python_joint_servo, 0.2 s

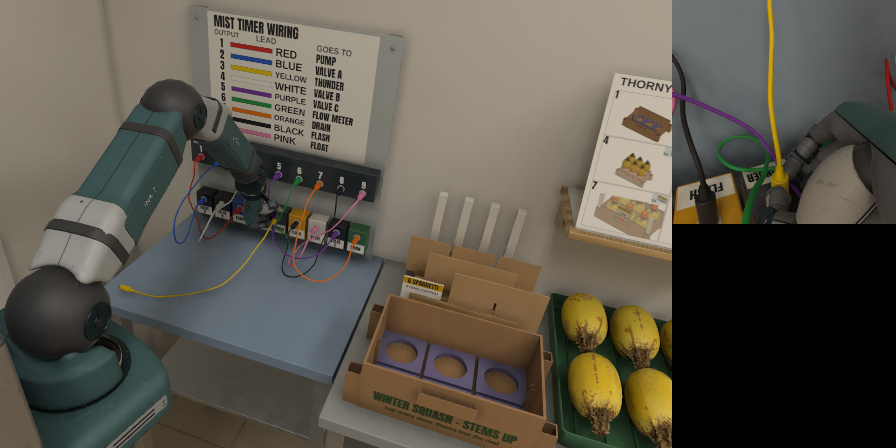R joints -16 55 79 17 -123, 744 157 83, 79 -30 -54, -27 62 -74, 2, tips 19 34 106, 18 59 108, 6 43 69. Torso joints 705. Camera -190 -500 779, 76 39 -52, 50 -86 9
arm.servo_j([-0.278, 0.957, 1.377, 0.296, -2.151])
arm.gripper.move(0.002)
arm.move_thumb(0.019, 0.034, 0.106)
arm.move_index(0.018, 0.059, 0.108)
arm.move_middle(0.006, 0.043, 0.069)
torso.move(0.705)

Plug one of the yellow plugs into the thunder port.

arm.servo_j([-0.278, 0.957, 1.377, 0.298, -2.149])
arm.gripper.move(0.008)
arm.move_thumb(0.017, 0.030, 0.106)
arm.move_index(0.017, 0.064, 0.108)
arm.move_middle(0.006, 0.043, 0.073)
